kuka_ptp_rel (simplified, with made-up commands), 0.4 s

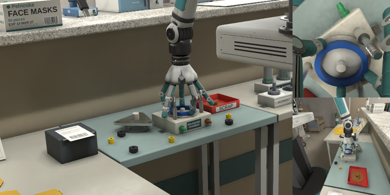R joints -2 52 105 1 22 3, 554 17 67, 0 0 -100, 100 -2 0, 84, tips 0 -50 147, 96 -31 142, 29 40 146, -29 40 146, -99 -32 141. Torso joints 799. Base. Camera -678 972 532, 81 -53 -26, -56 -82 -6

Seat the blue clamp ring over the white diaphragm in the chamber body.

PTP_REL {A1 -0.01, A2 -0.04, A3 -0.15, A4 -0.18, A5 0.27, A6 0.70}
GRIP(87.6)
SET_thumb({thumb_x 0.0, thumb_y -6.1, thumb_z 1.0})
SET_middle({middle_x 3.9, middle_y 5.3, middle_z 1.0})
SET_ring({ring_x -4.0, ring_y 5.4, ring_z 1.0})
